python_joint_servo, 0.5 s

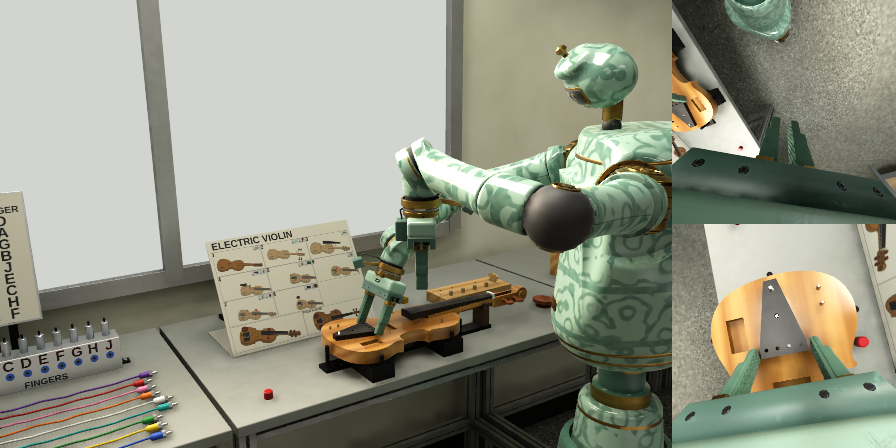R joints 79 21 -98 80 -130 60 11, 564 -39 86, 32 27 -91, 64 -77 0, 70. L joints 105 63 -88 114 140 -121 97, 420 300 314, -1 0 -100, -7 100 0, 13. Torso joints 370. Base. Camera 348 1404 684, 19 -95 -23, -98 -19 -3
right.servo_j([1.383, 0.359, -1.714, 1.388, -2.275, 1.047, 0.194])
right.gripper.move(0.070)
left.servo_j([1.830, 1.094, -1.533, 1.985, 2.445, -2.116, 1.700])
left.gripper.move(0.013)
torso.move(0.370)
base.move(0.000, 0.000, 0.000)

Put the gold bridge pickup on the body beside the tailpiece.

right.servo_j([1.436, 0.469, -1.703, 1.518, -2.256, 1.118, 0.224])
left.servo_j([1.831, 1.092, -1.533, 1.985, 2.446, -2.116, 1.702])
